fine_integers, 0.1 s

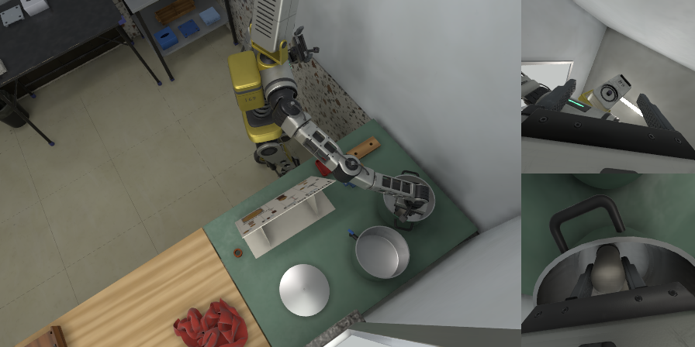R 452 -595 79, 0 0 -100, -83 56 0, 47. L 218 150 366, 10 -46 88, -11 87 47, 110. Base. Camera -82 -913 1525, -1 40 -92, 97 -20 -10
45239,-59506,7902,-14653,27780,12,4704,21800,14974,36590,4900,713,1277,11000,0,0,0

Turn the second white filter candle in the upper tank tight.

45226,-59504,7423,-8556,30218,9,3733,21842,14874,36577,4910,720,1275,11000,-17,2,-1
